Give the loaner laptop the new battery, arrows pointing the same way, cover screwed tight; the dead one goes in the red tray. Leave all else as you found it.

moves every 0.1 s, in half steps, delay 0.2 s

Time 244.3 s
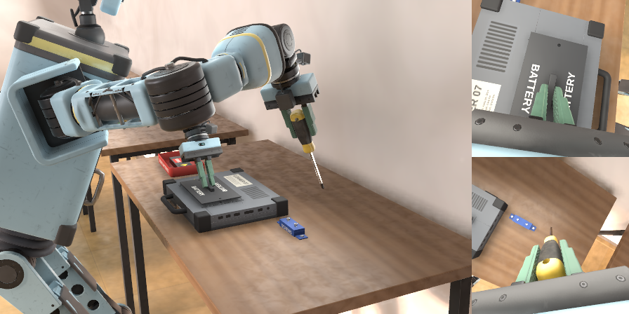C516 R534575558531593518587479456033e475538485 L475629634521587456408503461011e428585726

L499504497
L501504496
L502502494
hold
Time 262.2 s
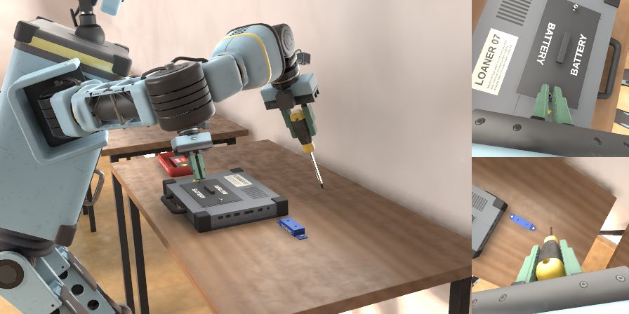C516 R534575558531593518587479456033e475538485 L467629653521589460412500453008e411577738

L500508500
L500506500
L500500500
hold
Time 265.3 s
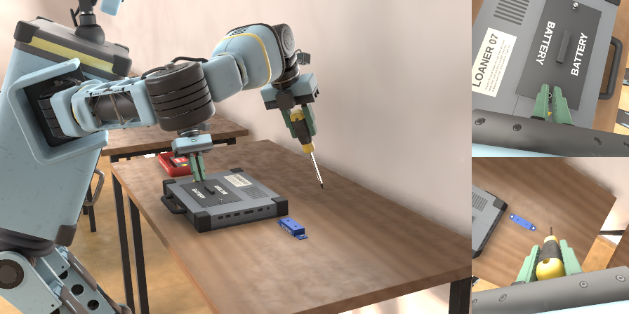C516 R534575558531593518587479456033e475538485 L468630653521589460411500454008e411578737

hold
hold
hold
L500502500
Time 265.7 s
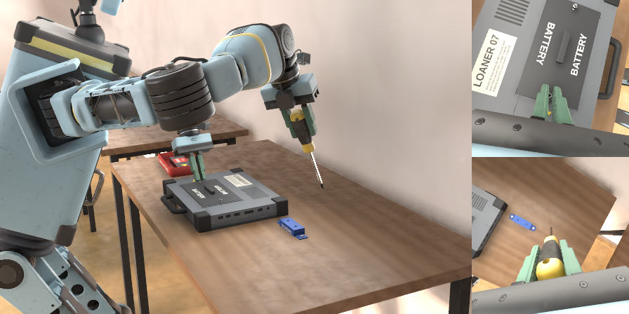C516 R534575558531593518587479456033e475538485 L468630653521589460411500454008e411577737

L498504499
L496508499
L496508499
L500500500
hold
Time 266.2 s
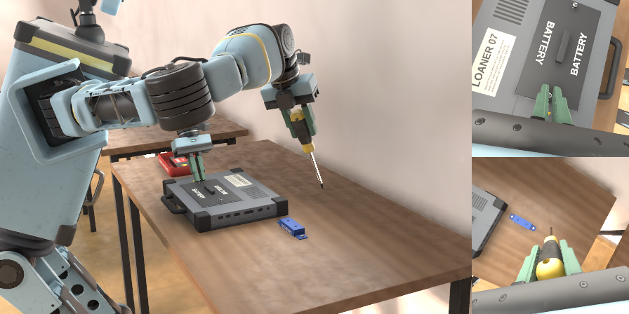C516 R534575558531593518587479456033e475538485 L467630653522589460411500454008e411578737

hold
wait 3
L498500499
hold
L498498499
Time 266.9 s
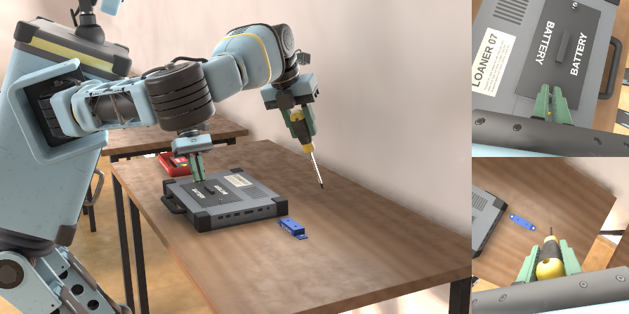C516 R534575558531593518587479456033e475538485 L467630653521589460411500454008e411578737

L500496500
hold
hold
hold
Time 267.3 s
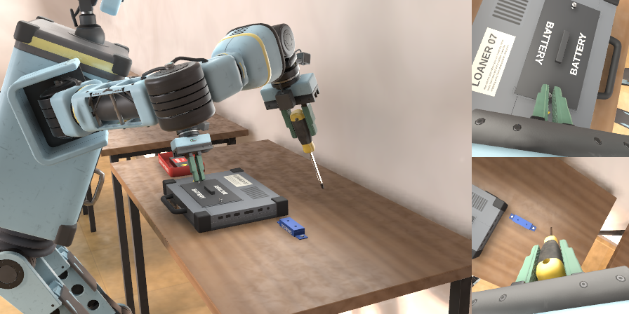C516 R534575558531593518587479456033e475538485 L467630653521589460411500454008e411578737

hold
L502504501500498500500
L503506499
L501508498
L500500500
hold
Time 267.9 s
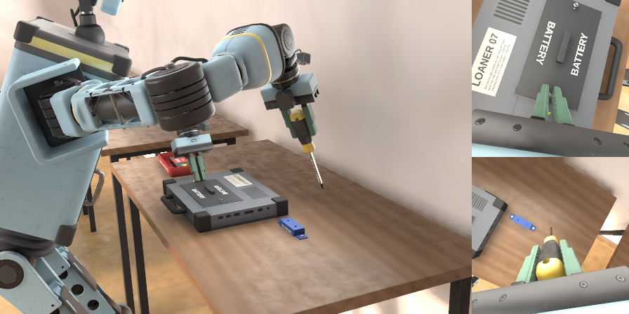C516 R534575558531593518587479456033e475538485 L468630653521589460412500453008e411578737

hold
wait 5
L500498500
hold
L500496500
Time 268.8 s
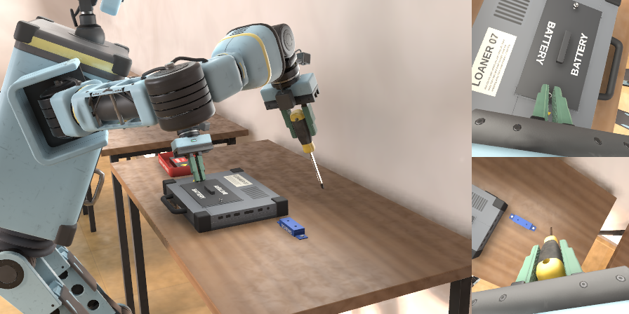C516 R534575558531593518587479456033e475538485 L468630653521589460412500453008e411578737

hold
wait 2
L500502500
L500504504
L500506504
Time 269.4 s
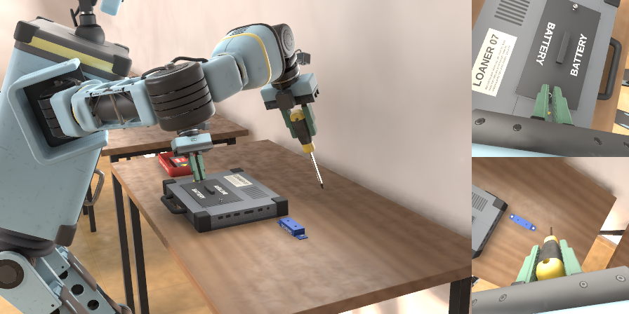C516 R534575558531593518587479456033e475538485 L468630653521589460412500453008e411578737

L499508502
L499508502
L501508503
L500500500
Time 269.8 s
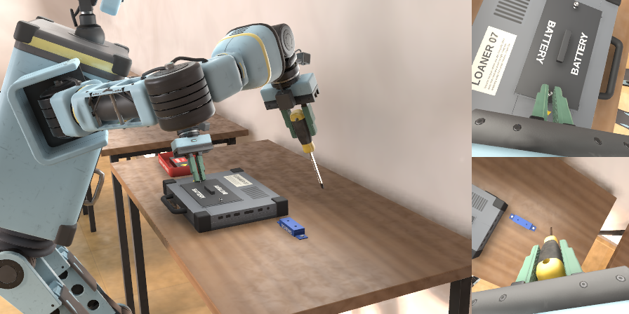C516 R534575558531593518587479456033e475538485 L467631653521589460412500453008e410578737

hold
hold
hold
L500500500
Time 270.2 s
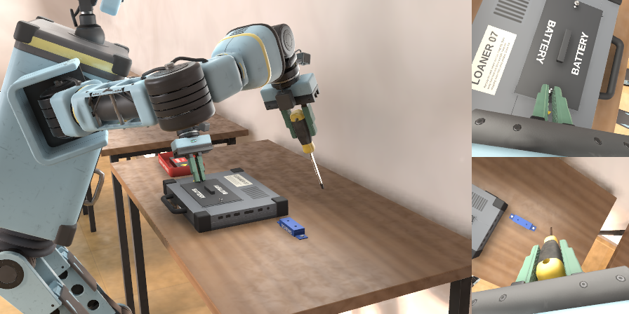C516 R534575558531593518587479456033e475538485 L467631653521589460412500453008e410578737

hold
L500500500500500500514
R491500512500496500500
R479504528497488501500 L500500500500500500514
R463506552493480502500 L504490500496502500500
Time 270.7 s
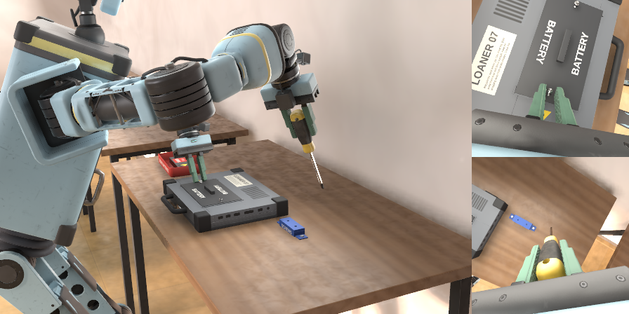C516 R534575558531593518588479456033e475538485 L468631653521589460412500453022e410578737

R449508575491474501500 L511474493489504502500
R437510588491472501500 L524464492472506507500
R434512591490472503500e534484558 L541460492453506510500
R433512593490470503500e534480568 L551460517442504506500e469514503
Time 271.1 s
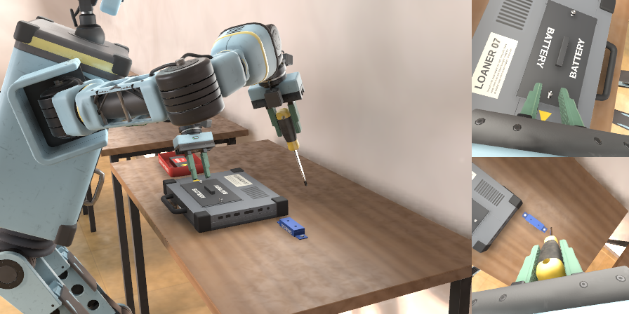C516 R523577573527595518594478475033e481537493 L470626652518585450411493456030e410576738

R432512596490466503500e535482577 L547462558442504495500e442528506
R432514596489464502500 L520472595456508486500e431510513
R430514596487462501500 L483484613481520476500
R431516594489458502500 L456490607502530473500
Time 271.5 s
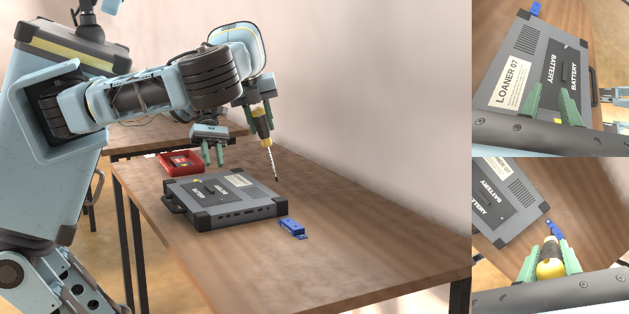C516 R511580591522596516598478497033e487534504 L478619660515562423409478465030e404579739

R431518594488454504500 L442496587514534475500
R431518594487452506500 L446498565518532481500
R431516594487448506500 L460500545515524489500
R431514594489446507500e500502609 L476500525509516493500
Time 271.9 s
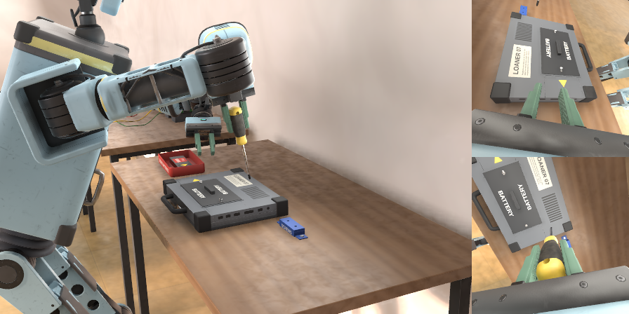C516 R494584615514598511592483535033e493532532 L468617682508562422401498488030e389570743

R431510594491446507500e491502610 L490500509
R429506593491448507500e484508611 L497500501
R430504591493450508500e476510611 L500500500
R436508585495456509500e471512600
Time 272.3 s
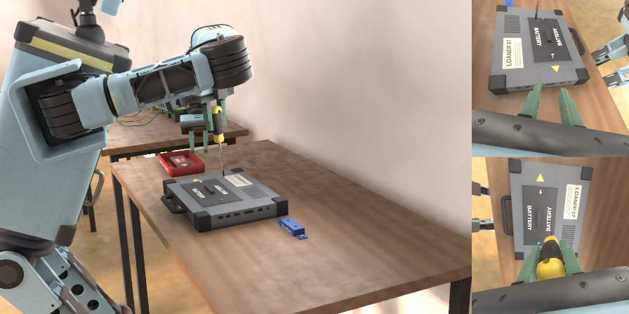C516 R481586633506600507574491566033e493533551 L465617686505565424400501495030e387568744

R445504573497464507500
R461510554498474506500
R475512533499484502500
R487514517500492500500
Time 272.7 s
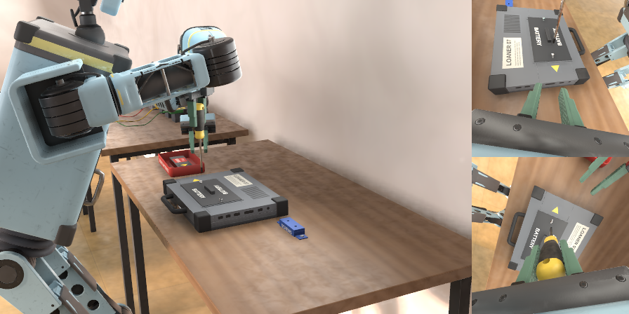C516 R468588650498600502551499586033e487535572 L464617686505565424400501495030e387568744

R495506507
hold
hold
hold
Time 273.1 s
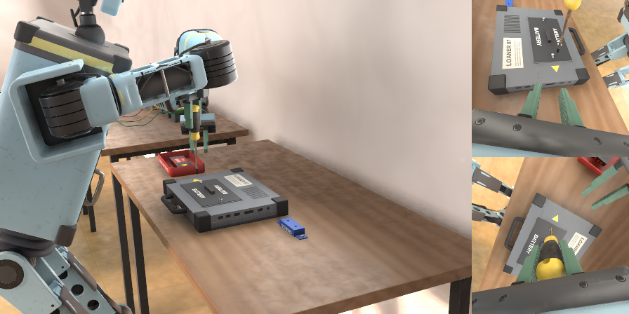C516 R465590654498600502546499589033e484537578 L464617686505565424400501495030e387568744

R510492485502506501500 L507504481506498507488
R523484466504510501500 L517506459514498514500
R541482441507518503500 L533504433516500525500
R557486421509524503500 L546500417517500534500
R565492411509528503500 L545498408527496538500
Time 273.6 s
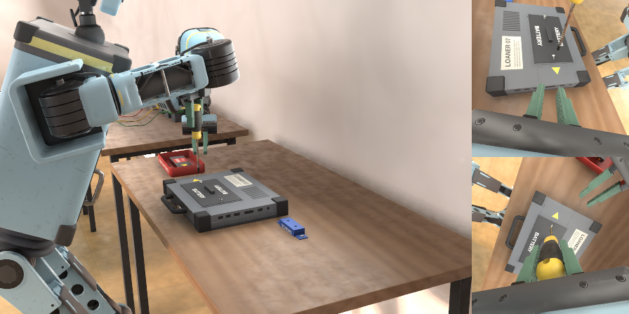C516 R468588651498600504550498587033e487536574 L466618682502569427400496494018e391571743

R567492407510532502500 L532500407541494534500e630520448
R565492407509534499500 L511506425552492520500
R565492407509536499500 L491510443562492506500
R567494407509536499500 L478518462563492496500
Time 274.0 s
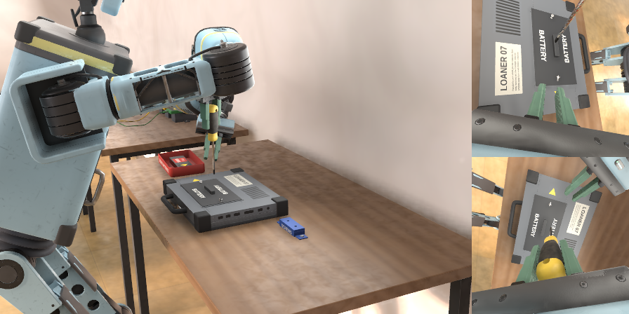C516 R483585630498599513569492572033e494537543 L475618660483583447405471486018e423580731

R569492406511538498500e488504384 L474522473562492489500
R569490406511542498500e479500390 L472526483555494484500
R569486406510544497500 L476528489546496485500
R568484408508548495500 L483530494530498488500e534494472
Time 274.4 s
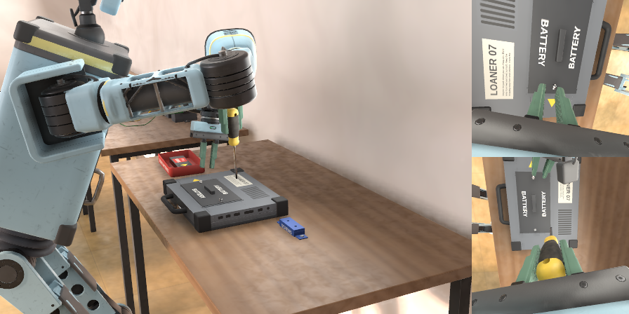C516 R497584609504598521586486549033e492538518 L471622653489599489406486470018e437579722

R570482409508552495500 L491528497517498494500e522484487
R571482407508556495500 L494516498e511488493
R572482405506558496500 L498506499
R570482404505556498500 L500500500500500500500
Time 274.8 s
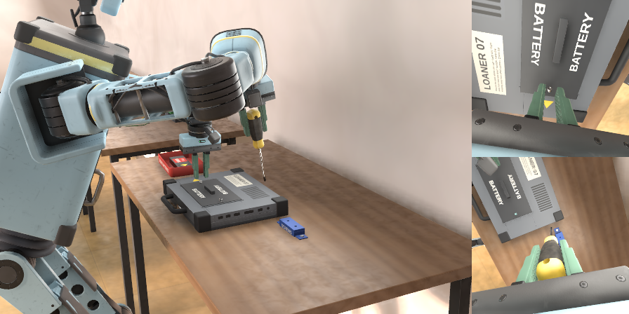C516 R512580588516595525597480512033e485539498 L468628651496599510406500466018e443578718

R568484408504552500500
R560486420504544500500
R549488433504534500500 L500500500
R535492451503524499500e485498482
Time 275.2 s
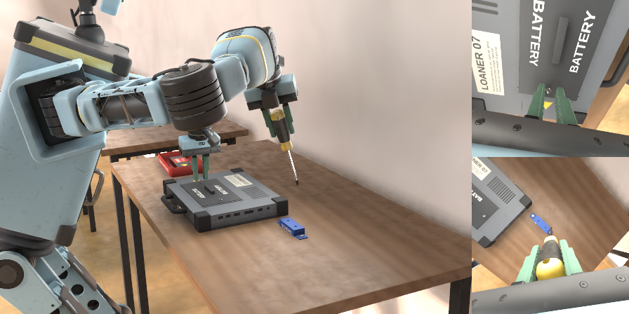C516 R525577570526594521595479476033e479540490 L468628651496599510406500466018e443578718

R522494470503516499500e491494490
R511496487
hold
R500500500
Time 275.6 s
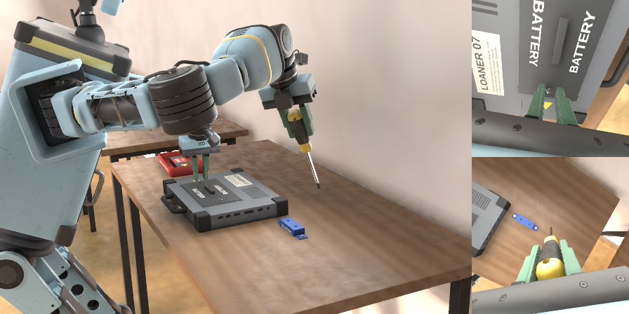C516 R533575559530594518588480457033e476540485 L468628651496599510406500466018e443578718

hold
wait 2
L500502500500498500500
L502508501500492500500
L502510501500488500500
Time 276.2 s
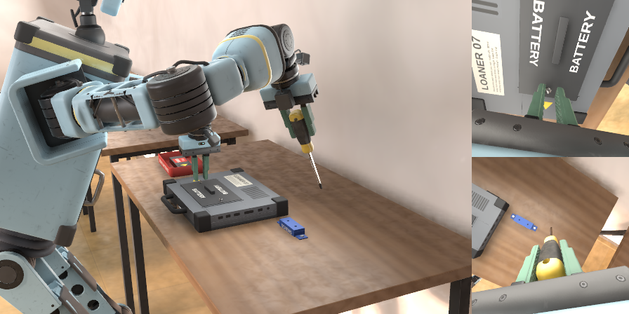C516 R534575558531593518588480456033e476540485 L468628651496599510406500466018e443578718

L502512501500486500500
L502512501
L500510500
L500508500
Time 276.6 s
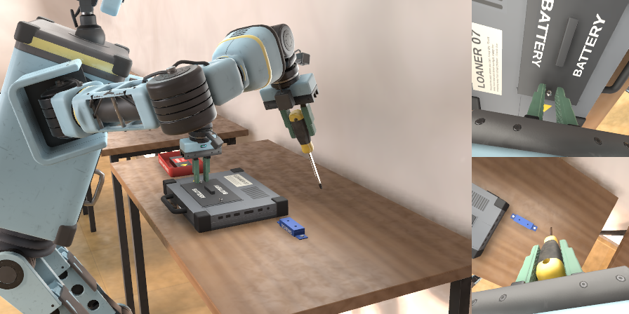C516 R534575558531593518588480456033e476540485 L468630651496599510409500458018e442579718

L500508500
L500500500
hold
hold
hold
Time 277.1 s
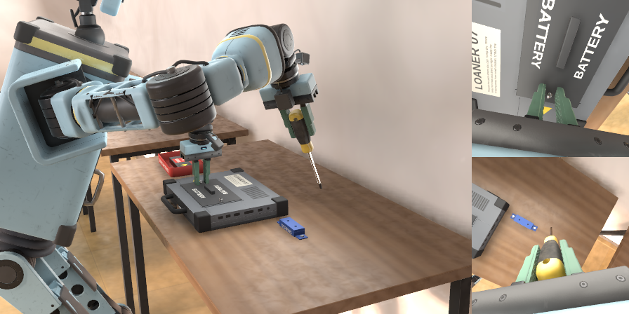C516 R534575558531593518588480456033e476540485 L468632651496599510409500458018e442580718

hold
hold
L500498500
L500498500500500500494
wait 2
L500500500500500500496
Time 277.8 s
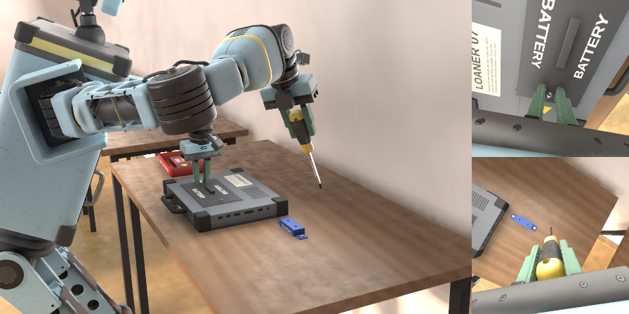C516 R534575558531593518588480456033e476540485 L468631651496599510409500458016e442580718

hold
L500500500500500500497
hold
hold
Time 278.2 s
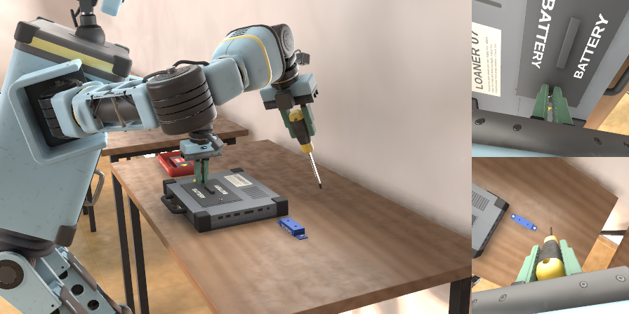C516 R534575558531593518588480456033e476540485 L468631651496599510409500458008e442580718

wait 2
L500482500
L500468500497498501500
L501470496486496508500
L503480491474494514500
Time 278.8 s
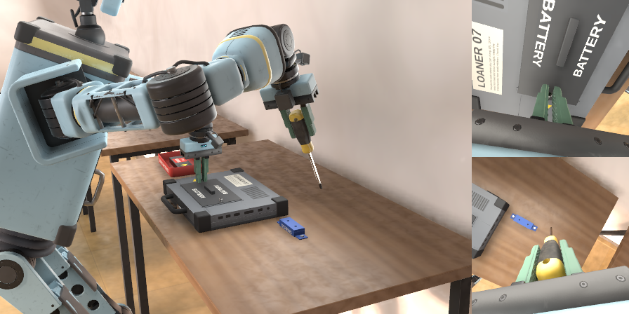C516 R534575558530593518588480456033e476540485 L468629651496599509409500458008e442579718

L507486486455490517500
L509490482442488517500
L510492485436488510500
L509492488434488501500
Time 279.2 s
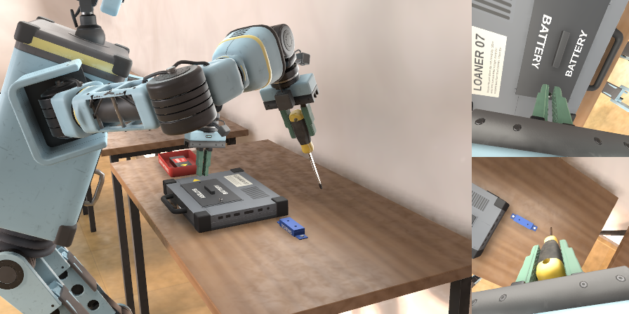C516 R534575558531593518588480456033e476540485 L470624648484596478414476456008e435580724

L508494495435488486500
L506494502440488473500
L498496512451490460500
L489500517461490449500
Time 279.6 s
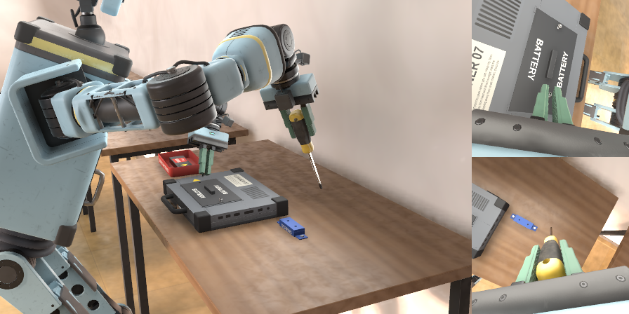C516 R534575558530593518588480456033e476540485 L471623647492579439415463463008e421584731

L486506520475490448500
L484510520488490453500
L487512517496492464500
L489512511500494477500
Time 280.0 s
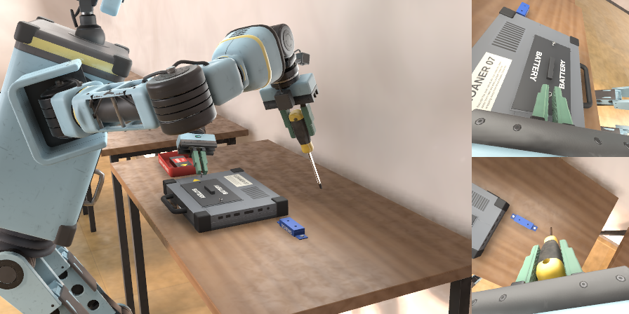C516 R534575558531593518588480456033e476540485 L468624652525558422407490463008e393581740

L496508505
hold
L500500500
L500500500500500500500
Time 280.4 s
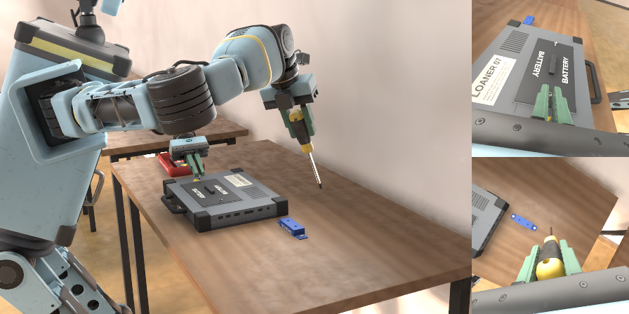C516 R534575558531593518588480456033e476540485 L467626653533555423408500461008e389579741

hold
L500506500
L498510499
L498510499
L500508500
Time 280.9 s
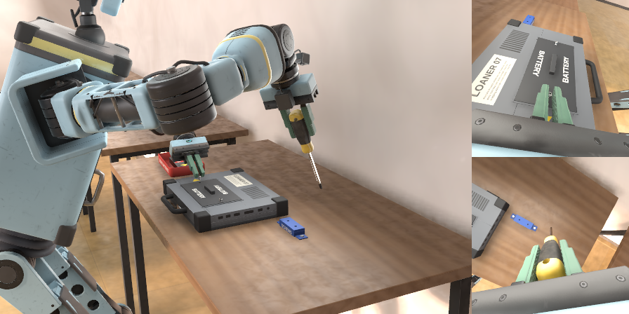C516 R534575558531593518588480456033e476540485 L467627653533555423408500461008e389580741

L500508500
L500506500
L500506500
L500506500
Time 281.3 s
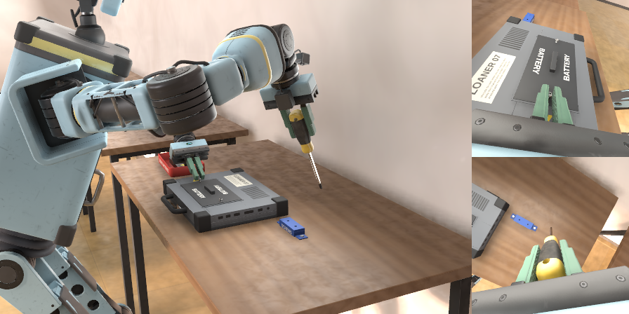C516 R534575558531593518588480456033e476540485 L467629653533555423408500461008e389580740

L500500500
hold
hold
hold
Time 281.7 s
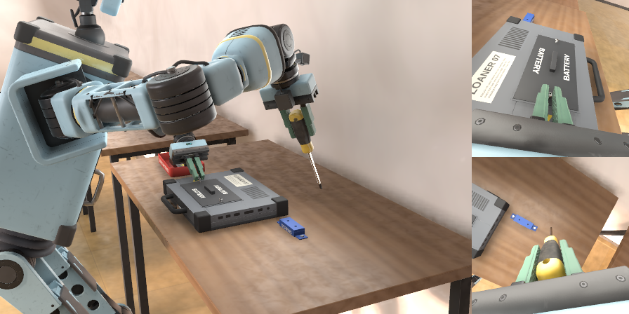C516 R534575558530593518588480456033e476540485 L467629653533555423408500461008e389581740

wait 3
L500498500
L500496500
hold
L497500501
hold
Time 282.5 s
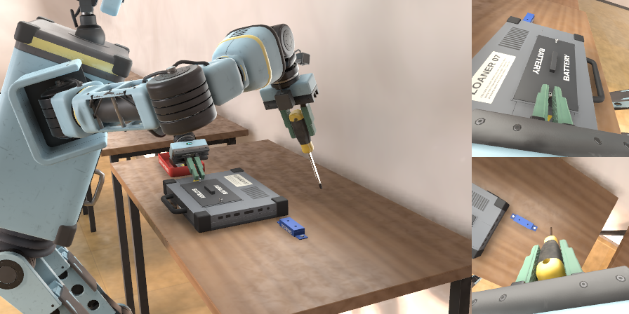C516 R534575558531593518588480456033e476540485 L467628653533555423408500461008e389580740

hold
L500502500
L500506500
L500506500
